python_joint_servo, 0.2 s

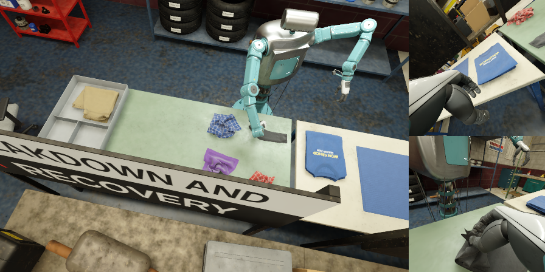R joints 76 32 -111 37 141 -93 -91, 415 -301 43, -54 -6 -84, -12 99 1, 0, tips 16 41 122, 21 56 125, 4 55 124. L joints -35 123 25 125 61 -37 67, 462 279 223, 0 0 -100, -98 19 0, 44, tips 15 -18 124, 21 -76 125, 4 -76 126. Torso joints 355. Base. Camera 1135 -1037 1585, -42 19 -89, 32 95 5
right.servo_j([1.329, 0.563, -1.935, 0.650, 2.462, -1.626, -1.596])
right.gripper.move(0.000)
right.move_thumb(0.016, 0.041, 0.122)
right.move_index(0.021, 0.056, 0.125)
right.move_middle(0.004, 0.055, 0.124)
left.servo_j([-0.613, 2.150, 0.443, 2.182, 1.072, -0.643, 1.165])
left.gripper.move(0.044)
left.move_thumb(0.015, -0.018, 0.124)
left.move_index(0.021, -0.076, 0.125)
left.move_middle(0.004, -0.076, 0.126)
torso.move(0.355)
base.move(0.000, 0.000, 0.000)

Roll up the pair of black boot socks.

right.servo_j([1.329, 0.560, -1.937, 0.647, 2.459, -1.627, -1.595])
right.move_thumb(0.017, 0.049, 0.119)
right.move_index(0.020, 0.049, 0.122)
right.move_middle(0.004, 0.054, 0.123)
left.move_thumb(0.015, -0.017, 0.124)
left.move_index(0.021, -0.075, 0.125)
left.move_middle(0.004, -0.076, 0.125)
